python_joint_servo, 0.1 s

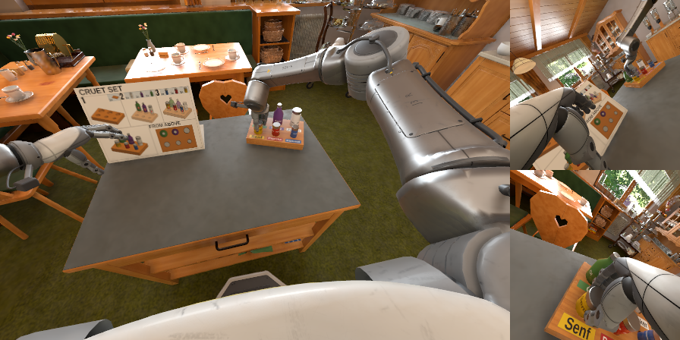R joints 93 36 -104 66 -112 58 -94, 782 -137 880, 2 -1 -100, 92 -39 2, 35, tips 14 25 134, 25 76 136, 6 76 135, -11 71 132. L joints 4 92 -17 111 -58 18 141, 555 360 1004, 35 -24 -90, -75 51 -43, 104, tips 9 10 133, 25 -113 134, 6 -113 135, -11 -113 131. Torso joints 691. Base. Camera 130 -11 1383, 61 -10 -79, -17 -99 0
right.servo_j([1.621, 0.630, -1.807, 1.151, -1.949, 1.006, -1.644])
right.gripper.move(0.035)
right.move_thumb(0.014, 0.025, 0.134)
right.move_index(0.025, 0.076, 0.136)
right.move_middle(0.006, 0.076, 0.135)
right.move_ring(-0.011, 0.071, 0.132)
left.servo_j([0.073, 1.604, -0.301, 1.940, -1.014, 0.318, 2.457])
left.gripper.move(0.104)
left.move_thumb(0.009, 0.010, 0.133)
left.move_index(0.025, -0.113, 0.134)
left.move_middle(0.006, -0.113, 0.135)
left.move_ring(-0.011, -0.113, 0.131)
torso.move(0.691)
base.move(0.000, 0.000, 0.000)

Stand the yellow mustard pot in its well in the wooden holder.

right.servo_j([1.619, 0.629, -1.808, 1.149, -1.950, 1.003, -1.644])
right.gripper.move(0.020)
right.move_thumb(0.013, 0.035, 0.132)
right.move_index(0.025, 0.069, 0.134)
right.move_middle(0.006, 0.073, 0.134)
left.servo_j([0.075, 1.603, -0.303, 1.939, -1.015, 0.318, 2.458])
left.move_thumb(0.009, 0.011, 0.133)
left.move_index(0.025, -0.114, 0.134)
left.move_ring(-0.011, -0.114, 0.131)
